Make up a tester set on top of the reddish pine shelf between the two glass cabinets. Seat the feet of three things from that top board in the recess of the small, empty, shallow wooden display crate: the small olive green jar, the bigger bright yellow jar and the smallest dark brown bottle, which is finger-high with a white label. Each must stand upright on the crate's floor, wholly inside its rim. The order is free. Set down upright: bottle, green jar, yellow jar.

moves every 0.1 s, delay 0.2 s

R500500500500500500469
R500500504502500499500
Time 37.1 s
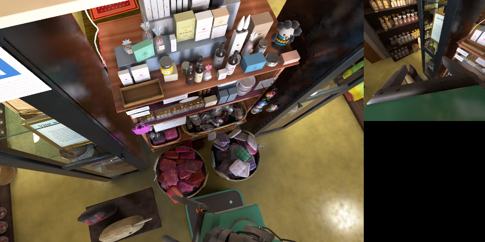C573 R493685234422555528523483596110e625688187

R500501510505500498500
R500501522510499495500
R501502536517498492500
R501503550523496487500
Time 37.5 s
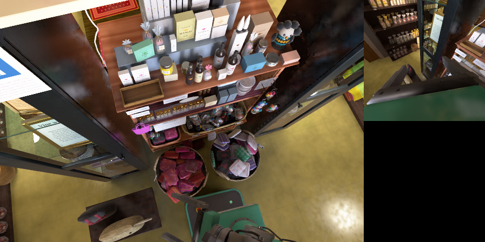C573 R493685236423556530522478595108e625688188

R502505560527494483500
R502505566529493480500
R502505569529492478500
R503505569528490476500
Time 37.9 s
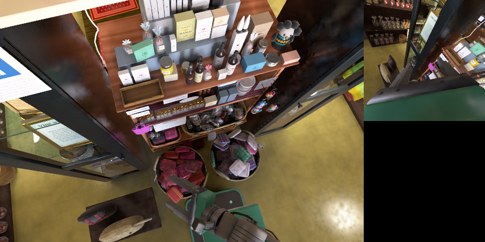C573 R494686260433558546504441581079e611681181

R503504568526489475500
R502504567525487474500
R501504566524486474500
R502504567524485473500
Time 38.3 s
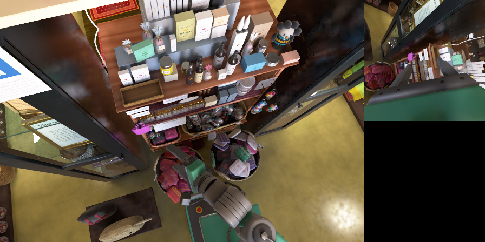C573 R495688284444561556473422557079e599675184

R502504567523485472500
R501504566523484472500
R500504565522483471500
R501503566522482470500
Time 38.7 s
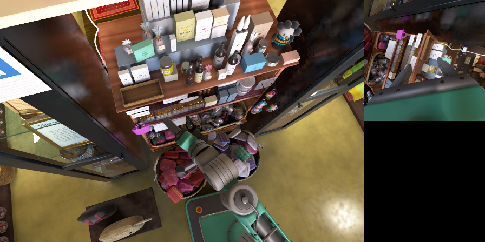C573 R496690311455562565434428523079e585670194

R500503565521483470500
R500503563520483472500
R500503558518484474500
R500502548516487477500
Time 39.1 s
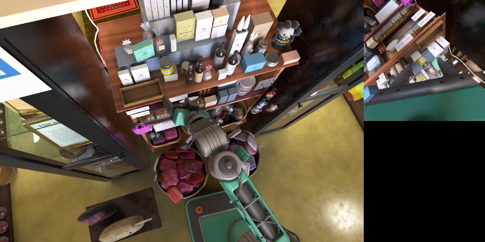C573 R497691337463559571409461486079e572669210

R499500538513490482500
R498499526510493487500
R499499516506496492500
R500500508503498496500
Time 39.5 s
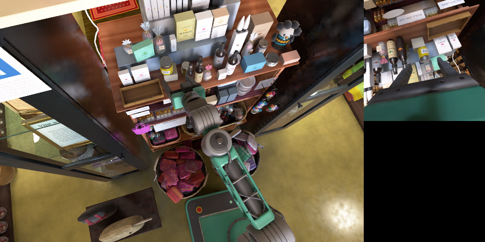C573 R497692356467556576407493465079e564672223

hold
hold
hold
R496503506
R493506513
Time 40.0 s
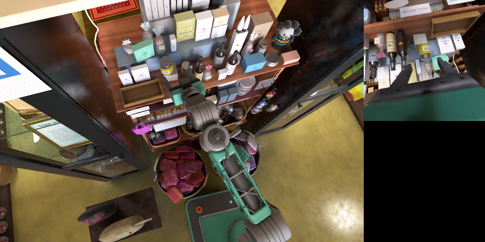C573 R497692359468555577407500462079e563673227

R488511523
R485512528
R487512526
R491509519
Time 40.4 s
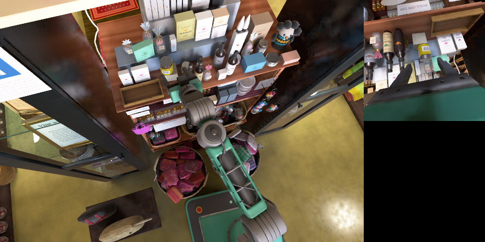C573 R493695365468555577407500462079e558677235

R496503509
R498500503
hold
hold
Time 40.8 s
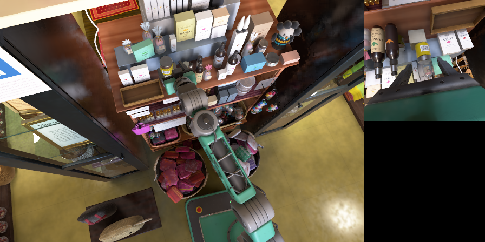C573 R490698372468555577407500462079e555680239

hold
R498504506
R495510513
R491517522
R489520526
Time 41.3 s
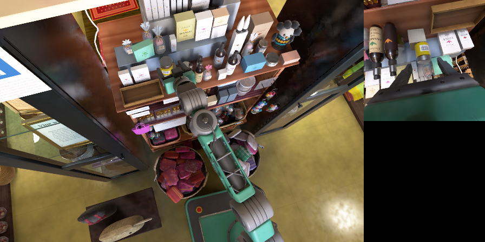C573 R489700374468555577407500462079e554682242

R490517523
R493512517501500500460
R496505509501500500460
R499501504501500500460
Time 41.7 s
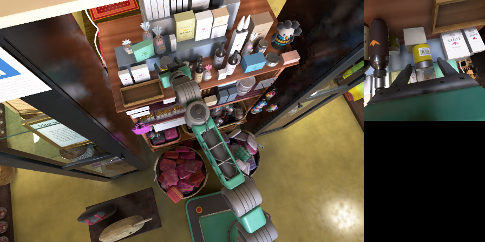C573 R486707383468555577407500462079e550688249

hold
R500500500
R500500499500500500460
R500500500500500500460
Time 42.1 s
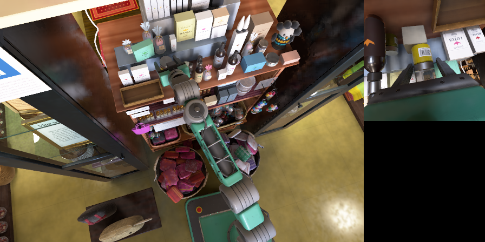C573 R485707384468554578407500462067e549690251

R500500500500500500460
R500500500500500500490
R500500500500500500490
R500500500500500500490
hold
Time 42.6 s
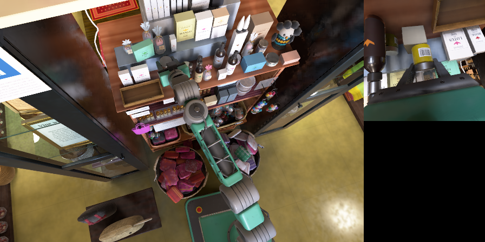C573 R485707384468554578407500462054e549690251

hold
R500497500
R500493500
R500489500
R500489499
R501492499
hold
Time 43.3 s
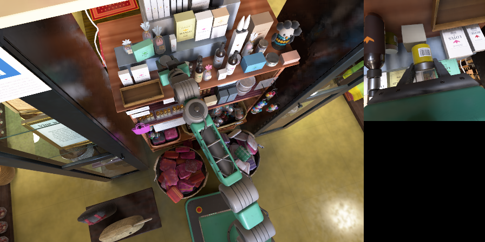C573 R485706384468555578407500462054e549691252

hold
hold
R495499495500499500500
R489499488500498500500
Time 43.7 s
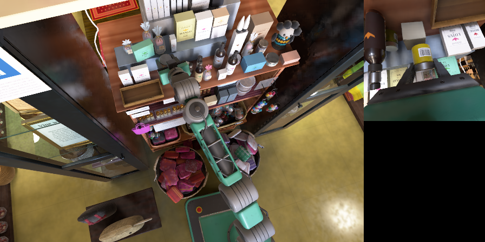C573 R485704384468554578407500462054e549691252

R480499477500497500500
R472500469500495500500
R464502465500493500500
R457505464500490500500
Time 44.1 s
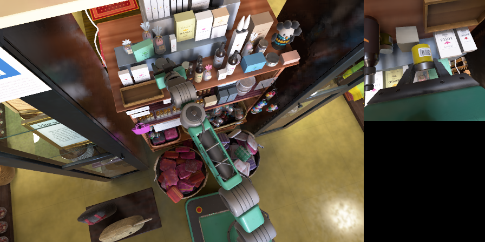C573 R478704377465554576409500458054e548687247

R454508467500489500500
R453511471500490500500
R455515476499493500500
R457518481
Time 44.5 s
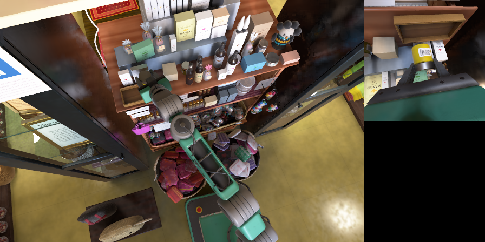C573 R460707363455554571415500447054e546686242

R469520488
R481522492501499501500
R493519496
R498514499
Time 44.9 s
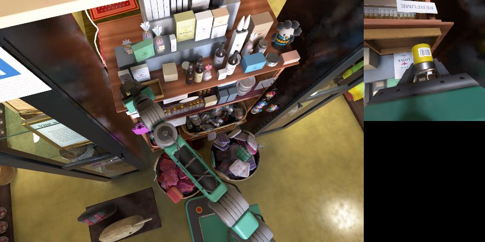C573 R446715358453555569417500444054e540689242

R500508500
R501505500500500500520
R501501500
hold
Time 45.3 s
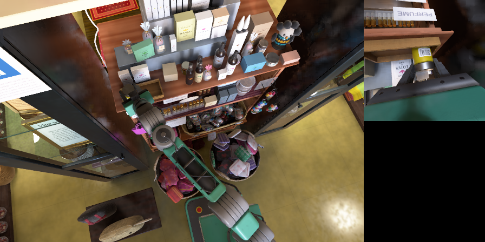C573 R445720358452554569417500444054e540689242

hold
hold
hold
hold
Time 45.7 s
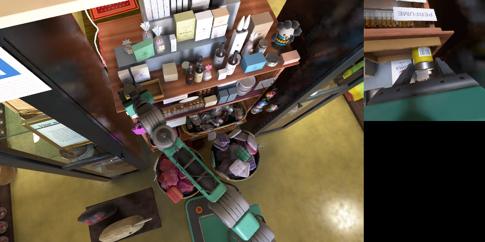C573 R445720358452554569417500444074e540689241

hold
R504495495
R510490488499499499500
R520480480
R530475478499500499460
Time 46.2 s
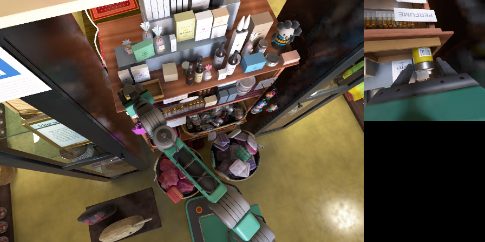C573 R446719357452554569418500443074e540689241

R542474487499503500460
R551476499498505499460
R555479509498506499500
R556480512498507498500
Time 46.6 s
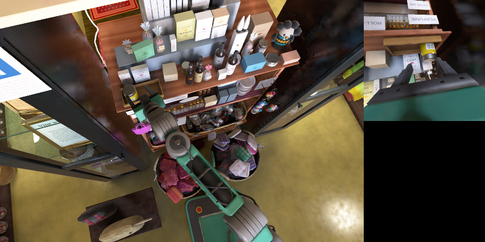C573 R460709350454555570417500445074e550680233

R557481514498508499461
R557480515498509499500
R557482518498509499500
R555482519499510499500
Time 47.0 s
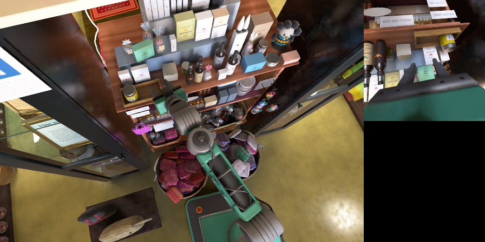C573 R483701354461557572412499453048e559675229

R553484521499510499500
R548486520498510499500
R537489517498508499500
R524493512499506499500
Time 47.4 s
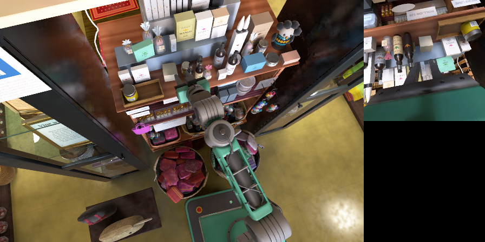C573 R507693363473559576406499467031e564674229

R512496506
hold
hold
hold
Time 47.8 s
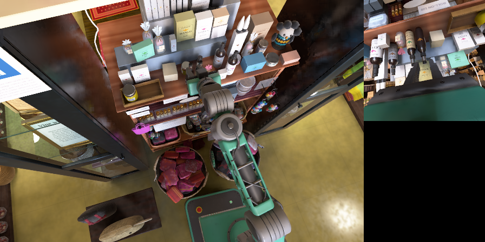C573 R514692366477560576404500472031e564674231

R498504504
R497508509
R495513516
R494515519
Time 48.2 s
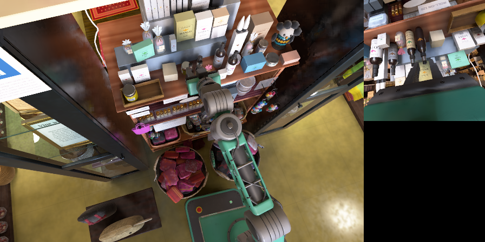C573 R513693367478560576404500472031e564674232

R495513517
R496510512501499500469
R498504506
R500502503
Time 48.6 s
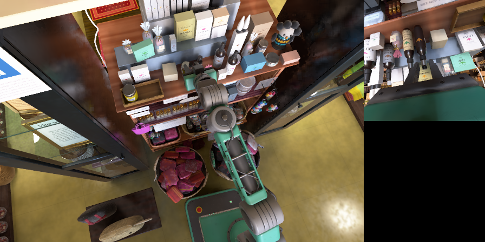C573 R511698374477560576404500471031e561678238

R500500501
hold
hold
hold
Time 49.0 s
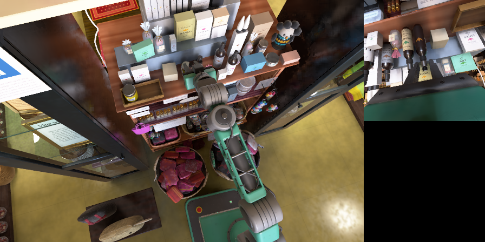C573 R511699375477560577404500471031e561678239

hold
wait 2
R500497500
R500493500
R500490500
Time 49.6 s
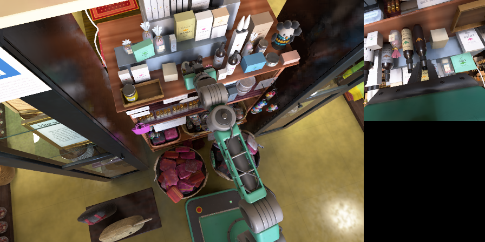C573 R511699375477560577404500471018e561678239

R500490500
R500492500
R500497500
hold
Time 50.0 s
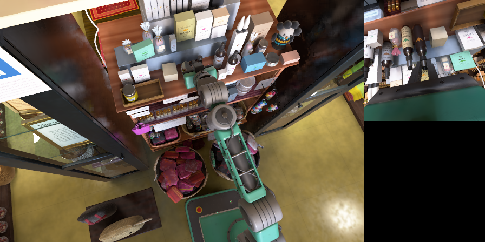C573 R511696375477560577404500471018e561678239

hold
hold
R496498498
R490497495
R483496490
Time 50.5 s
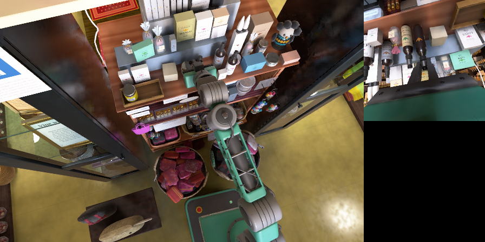C573 R511695375477560577404500471018e561678240

R479497487
R481502488
R486509491
R493512496
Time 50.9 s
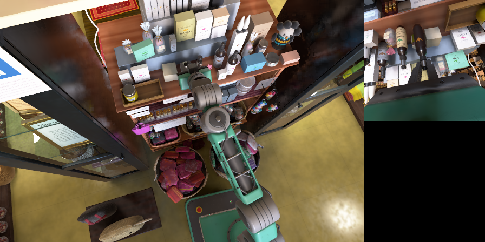C573 R504694371477560577404500471018e558678238

R498510499
R500506500
R500503500500500500520
R500501500
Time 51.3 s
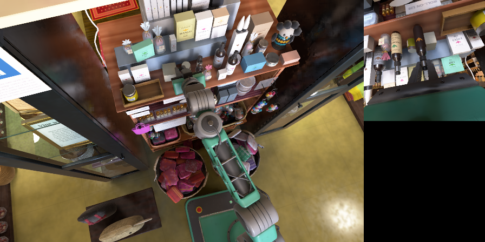C573 R501698369477560577404500471018e557678237

hold
hold
hold
hold
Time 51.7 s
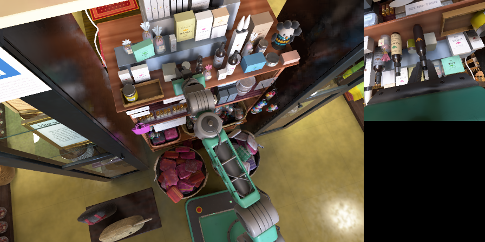C573 R501699369477560577404500471022e558678237

hold
hold
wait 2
R502496495500500500504
R504491489
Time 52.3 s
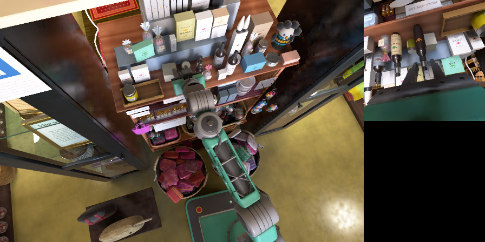C573 R501699369477560577404500471038e558678237

R509485482
R515482481
R524485490499499500500
R532490501
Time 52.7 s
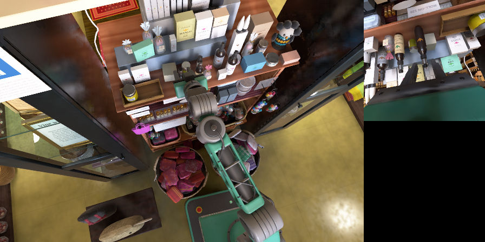C573 R503695365477560577404500471042e559676233

R538497511
R538500516
R530501514
R520501511
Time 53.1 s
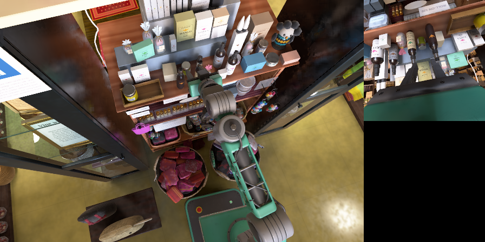C573 R518692366476560576405500470042e566673230

R509500505
hold
R500500500
hold
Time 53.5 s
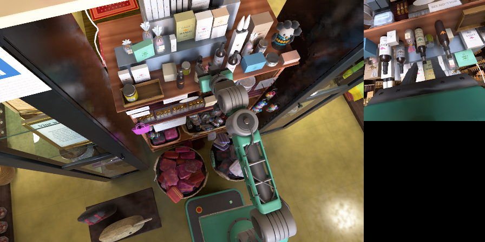C573 R524692369476561576405500470042e568674231

hold
R499503504
R497508510
R495513516
R494515519
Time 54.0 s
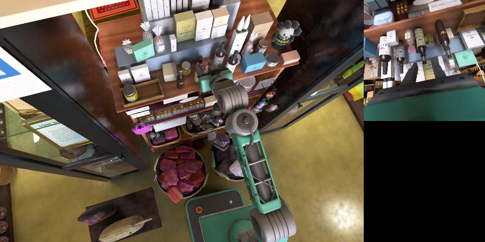C573 R523693370476561576405500470042e567674233

R495513516
R497510512501500500460
R498505507501500500460
R499502503500500500460
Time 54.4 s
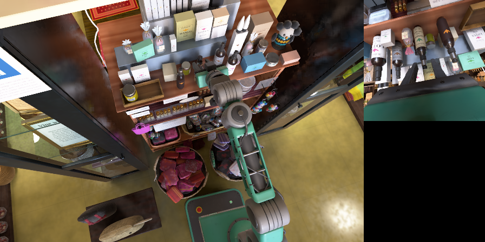C573 R521698377476561576405500470042e565677239

R499500501500500501460
hold
hold
hold
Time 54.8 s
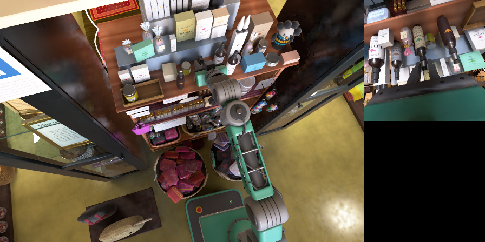C573 R521699378476560576405500470018e565678239

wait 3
R500496500
R500492500
R500489500
R501490500
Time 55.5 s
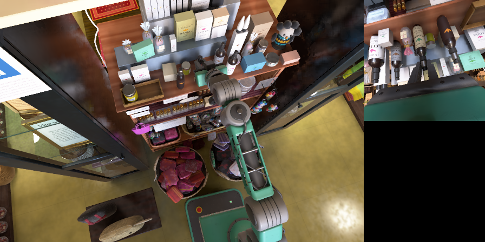C573 R521698378476560576405500470018e565678239

R501493500
hold
hold
hold
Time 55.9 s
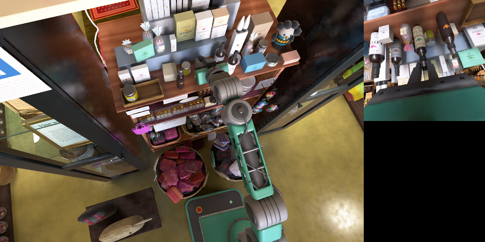C573 R521695378476560576405500470018e565678240

R493499500
R486498501
R480501504
R480505506
R486509505
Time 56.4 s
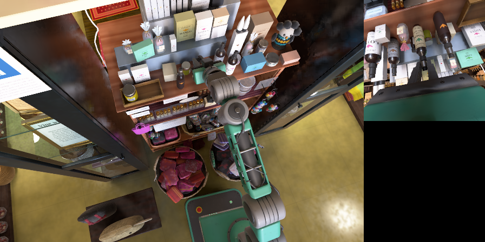C573 R517695378476560576405500470018e564679241

R495510502
R500508500
R501503499500500500520
hold
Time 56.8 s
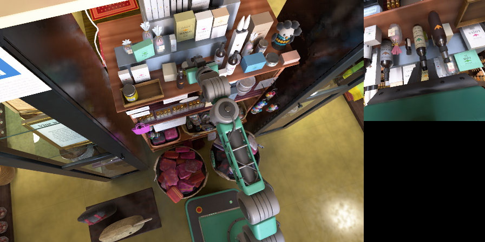C573 R513699380476560576405500470018e561681244

hold
hold
hold
hold
